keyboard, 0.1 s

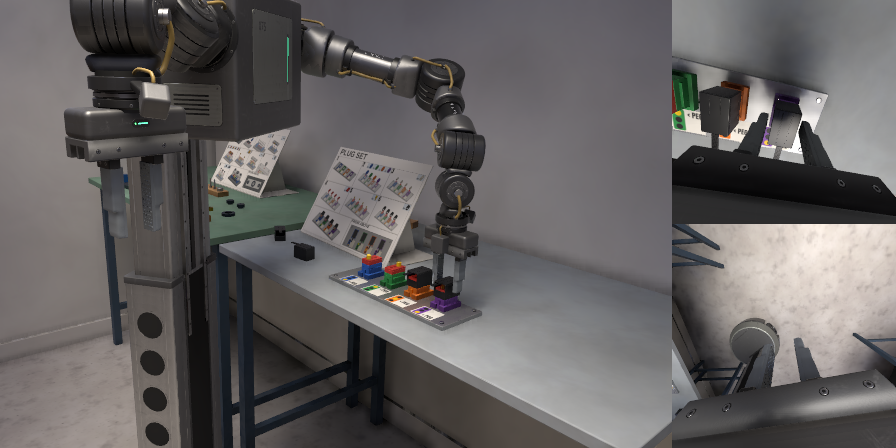R -211 161 590, 0 100 1, -65 0 -76, 28. L 250 438 1158, 1 100 1, 63 0 -78, 44. Base. Camera 503, 1 26 97, 100 -2 0

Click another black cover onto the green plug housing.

L> r8
